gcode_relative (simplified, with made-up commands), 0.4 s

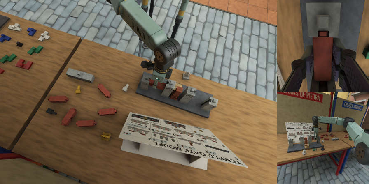R 765 132 113, 0 0 -100, -100 0 0, 27. Base. Camera 1093 127 761, -36 -8 -93, -34 94 5

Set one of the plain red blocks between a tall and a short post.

G91 G1 X-0.1 Y0.0 Z-37.1 A0.0 B0.0 C0.0 S17.6
